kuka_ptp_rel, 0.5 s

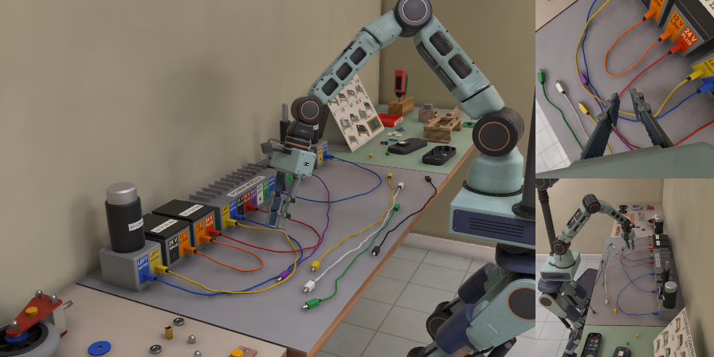R joints 2 36 40 107 -15 28 -30, 480 328 90, 12 35 -93, 95 -31 1, 25. Torso joints 307. Base. Camera -190 1489 661, 48 -81 -33, -86 -50 -3

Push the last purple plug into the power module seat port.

PTP_REL {A1 -11.54, A2 6.95, A3 1.09, A4 -10.91, A5 -3.35, A6 6.14, A7 -2.08}
